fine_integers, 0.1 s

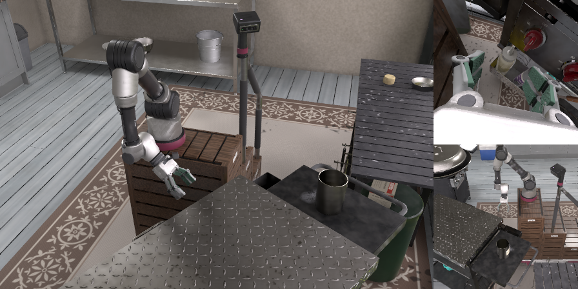R 532 116 838, 7 73 -68, 100 -8 2, 87. Camera 1775 657 1948, -79 -26 -56, -30 95 -2
53160,11563,83815,-18172,-16908,-8055,8682

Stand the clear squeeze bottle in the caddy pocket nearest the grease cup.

53057,11447,84288,-18128,-16914,-8037,8684
